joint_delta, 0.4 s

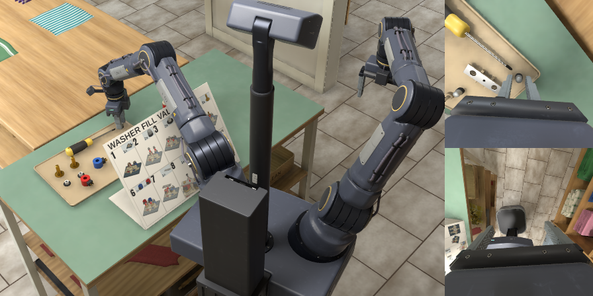R joints -14 14 11 86 -21 89 27, 418 -152 364, 0 0 -100, 0 -100 0, 110. L joints 54 46 -28 63 17 56 33, 260 721 30, 0 0 -100, 93 36 0, 28. Torso joints 585. Base. Camera -909 -441 1383, 62 39 -68, 51 -86 -2

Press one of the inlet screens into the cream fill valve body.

L500501500499500501500472 B500500500
